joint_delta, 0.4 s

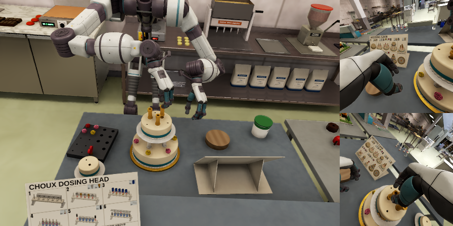R joints 98 19 -81 103 51 -73 52, 690 177 325, -1 1 -100, 84 54 0, 25, tips 21 36 153, 30 81 155, 6 81 154. L joints 19 37 -3 131 14 -85 70, 593 329 191, 24 -26 -94, -76 -65 -1, 37, tips 22 -29 154, 30 -87 155, 6 -87 154. Torso joints 494. Base. Camera 1684 205 1021, -79 1 -61, -5 100 8

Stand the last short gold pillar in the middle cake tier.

R500500500500500501500486t500507500i500492500m500493500 L500500500500500500500499t500500500i500501500m500500500 B500500500
